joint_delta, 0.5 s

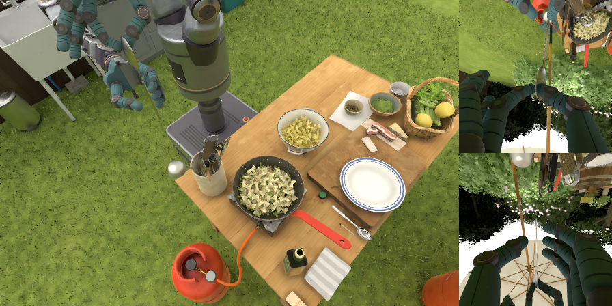R joints 24 83 64 122 -35 -13 -150, 496 428 467, 7 100 0, -100 7 -1, 35, tips 0 -33 232, 37 30 235, 0 30 235, -37 30 235. L joints -24 -21 -8 124 -71 73 7, 496 479 713, 46 60 -66, -86 48 -17, 0, tips 0 15 229, 37 -124 232, 0 -9 231, -37 -124 232. Torso joints 158. Camera 667 1141 1091, -30 -46 -84, -73 67 -10

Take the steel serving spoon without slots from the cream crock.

R493493502498481507523496t500503500i500497500m500497500r500497500 L500499503496499502499500t500480490i500500500m500533482r500500500 T497
